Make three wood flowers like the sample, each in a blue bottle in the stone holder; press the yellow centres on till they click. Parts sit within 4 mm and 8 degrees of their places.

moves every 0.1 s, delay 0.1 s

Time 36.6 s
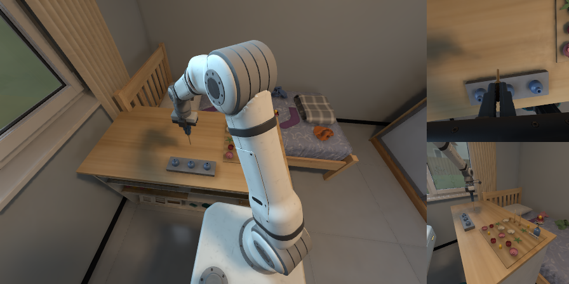C553 R465644366501600500597499478005e508534303

R460502463
R467506468
R475508476
R487506488
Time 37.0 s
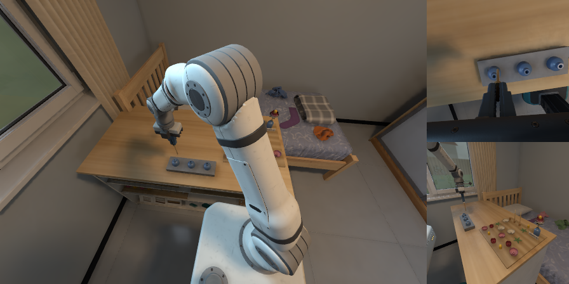C553 R451646353501600500597499478005e502534298

hold
R500500500
hold
hold
R500502498
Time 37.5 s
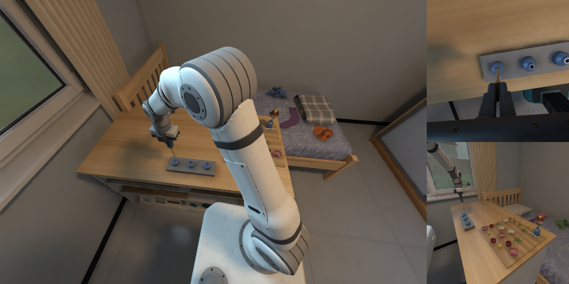C553 R449647352500600500597500478005e501535298

R499505496
R498507494
R498507494
R499507496
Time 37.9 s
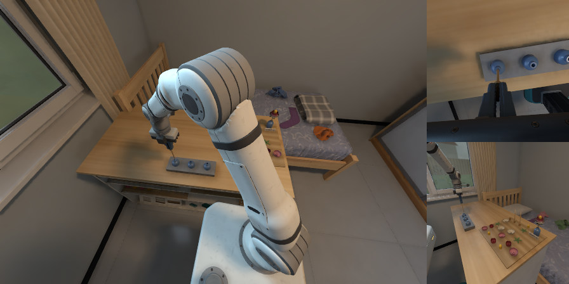C553 R449649350500600500597500478005e500535297

R500507498
R500508499
R500508500
R500505500
